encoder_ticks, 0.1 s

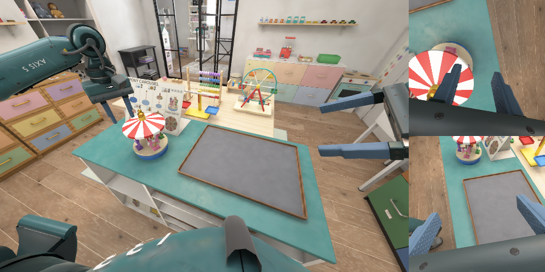R joints 67 81 -37 131 -61 62 -26, 364 -178 399, 35 73 -58, 94 -29 20, 110. L joints 105 66 -87 100 -82 105 -94, 439 356 309, 1 0 -100, -78 63 -1, 44. Torso joints 382. Base. Camera 112 16 558, 74 14 -66, 19 -98 0
2807,2967,1632,3540,1354,2750,1751,110,3238,2801,1063,3181,1121,3242,976,44,382,0,0,2048

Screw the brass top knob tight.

done
